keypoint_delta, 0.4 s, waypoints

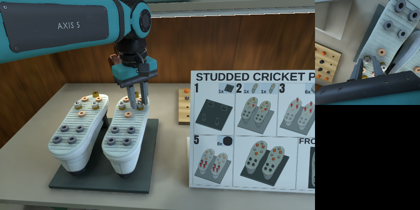R -68 315 493, 1 100 0, -83 0 -56, 26. Base. Camera 478, -3 55 83, 100 5 0

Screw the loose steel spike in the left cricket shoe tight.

R500500500464501520537500479 B500500500
